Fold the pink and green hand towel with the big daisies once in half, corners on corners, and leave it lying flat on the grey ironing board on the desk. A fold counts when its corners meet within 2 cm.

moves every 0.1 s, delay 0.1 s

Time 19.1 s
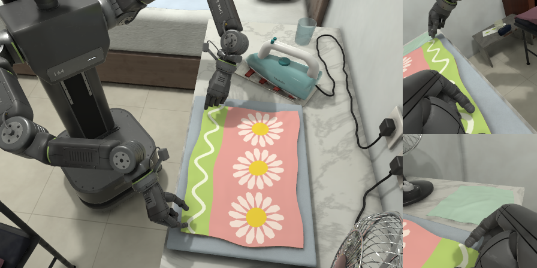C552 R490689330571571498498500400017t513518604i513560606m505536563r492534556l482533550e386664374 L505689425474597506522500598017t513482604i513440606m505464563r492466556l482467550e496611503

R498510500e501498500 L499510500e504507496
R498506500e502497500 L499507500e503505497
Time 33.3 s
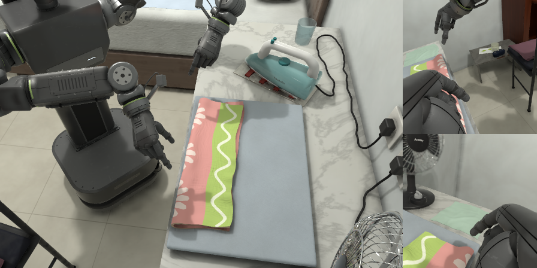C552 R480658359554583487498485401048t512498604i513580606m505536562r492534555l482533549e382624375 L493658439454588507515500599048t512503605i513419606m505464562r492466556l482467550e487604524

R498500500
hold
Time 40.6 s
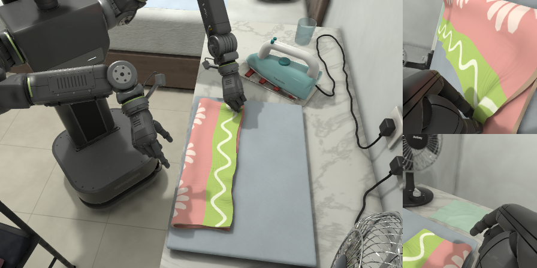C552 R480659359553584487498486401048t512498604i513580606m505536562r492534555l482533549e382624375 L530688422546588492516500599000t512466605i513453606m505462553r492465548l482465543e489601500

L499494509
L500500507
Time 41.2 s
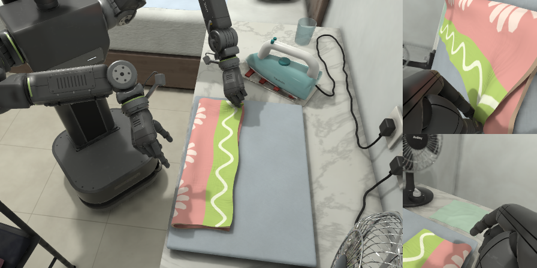C552 R480659359553584487498486401048t512498604i513580606m505536562r492534555l482533549e382624375 L530688426546588492516500599000t512466605i513453606m505462553r491464547l482465543e489601503

hold
L499501500i510542471
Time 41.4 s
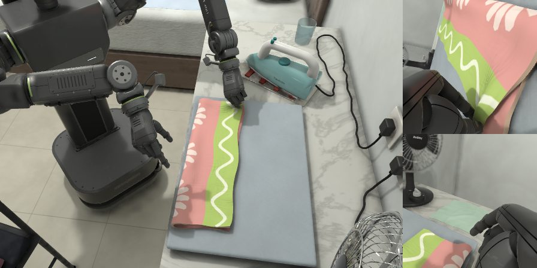C552 R480659359553584487498486401048t512498604i513580606m505536562r492534555l482533549e382624375 L530689426546588492516500599000t512466605i513453606m505462553r491464547l482465543e489602502

hold
hold
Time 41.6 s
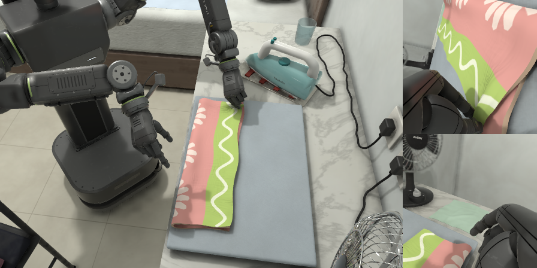C552 R480659359553584487498486401048t512498604i513580606m505536562r492534555l482533549e382624375 L530689426546588492516500599000t512466605i513453606m505462553r491464547l482465543e489602502

hold
Lt506461476i509541472
Lt504472484i506531482m500501502r500500501l500500501
Lt502495496i502509495m500500505r500502505l501502504
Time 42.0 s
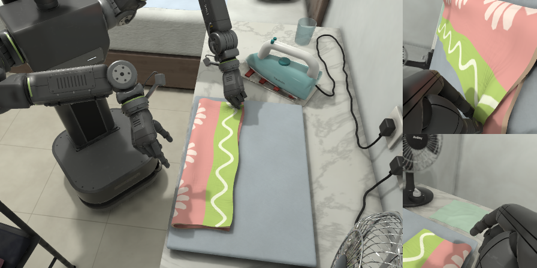C552 R480659359553584487498486401048t512498604i513580606m505536562r492534555l482533549e382624375 L530690426546588492516500599000t512466605i514453606m505462553r491464547l481465543e489602502

Lt500512499i499490499m500502507r500502507l501503505
Lt500514500i498487499m500501507r500501506l501502505
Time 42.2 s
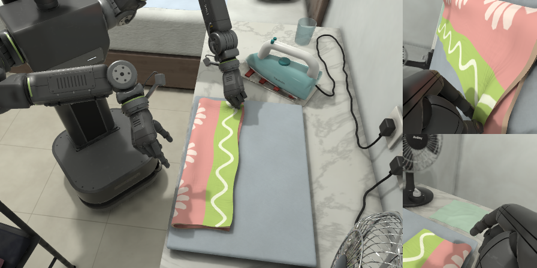C552 R480659359553584487498486401048t512498604i513580606m505536562r492534555l482533549e382624375 L530690426546588492516500599000t513468604i514452605m505463558r491466551l482467546e489602502

Lt500516500i498486499
Lt500507500i499494500l500500502
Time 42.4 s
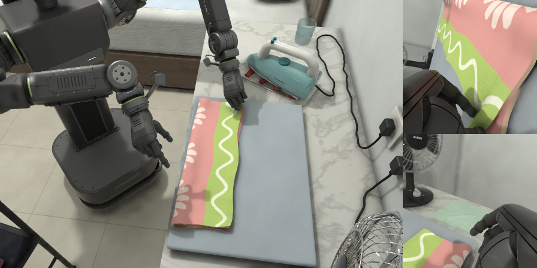C552 R480659359553584487498486401048t512498604i513580606m505536562r492534555l482533549e382624375 L530690426546588493516500599013t512479604i513442605m505464562r491466554l482467549e489602502

Lr500500502
L499497500t500501500i500499500l500500501
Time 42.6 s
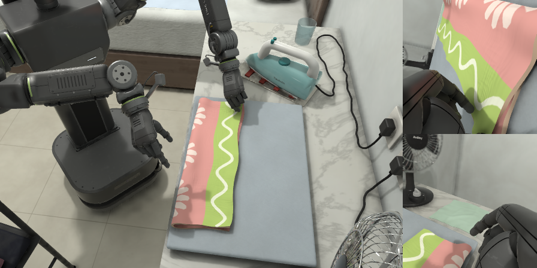C552 R480659359553584487498486401048t512498604i513580606m505536562r492534555l482533549e382624375 L530690426546588493516500599017t513481604i512440605m505464562r491466555l482467549e489602502

L499491500i500499500
L498483501t500503500i500497500
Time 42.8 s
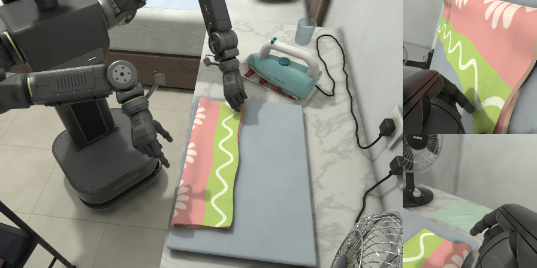C552 R480659359553584487498486401048t512498604i513580606m505536562r492534555l482533549e382624375 L530689426546588492516500599018t513482604i512439605m505464562r491466556l482467550e489602502

L496472501t500507500i500493500
L493462502t500503500i500497500
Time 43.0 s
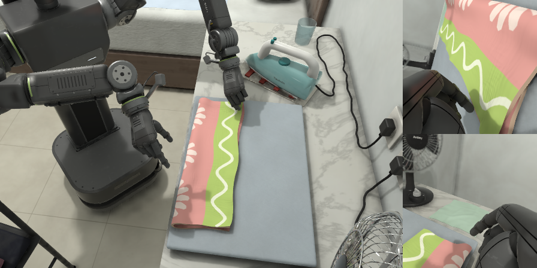C552 R480659359553584487498486401048t512498604i513580606m505536562r492534555l482533549e382624375 L530685426546588492516500599022t512484604i512437605m505464562r491466556l482467550e488600504

L485456505t500507500i500493500
L476453509t500503500i500498500
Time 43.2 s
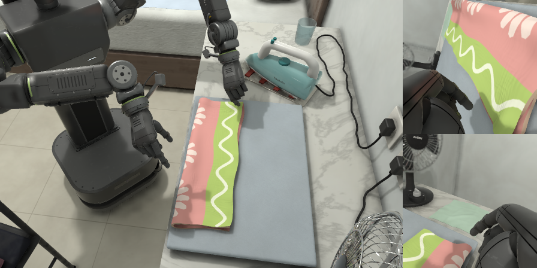C552 R480659359553584487498486401048t512498604i513580606m505536562r492534555l482533549e382624375 L529678426546588492516500599025t512487604i512434605m505464562r491466556l482467550e484596506

L464457514t500508500i500493500e467473523
L454463518t500511500i500489500e467477530
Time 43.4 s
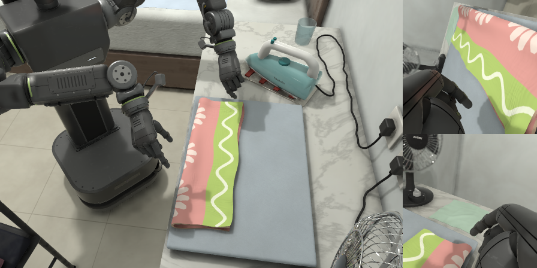C552 R480659359553584487498486401048t512498604i513580606m505536562r492534555l482533549e382624375 L523670428546588492516500599030t512490604i512431605m505464562r491466556l482467550e478591510

L447473520t500512500i500488500e469484534
L445481521e473489534
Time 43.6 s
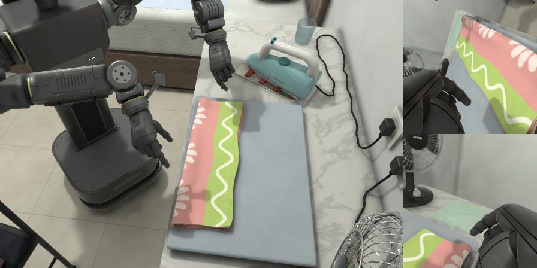C552 R480659359553584487498486401048t512498604i513580606m505536562r492534555l482533549e382624375 L515664431546588492516500599043t512498604i512422605m505464562r491466556l482467550e472587516

L451489519500500500500e478494529
L460495515e485497523
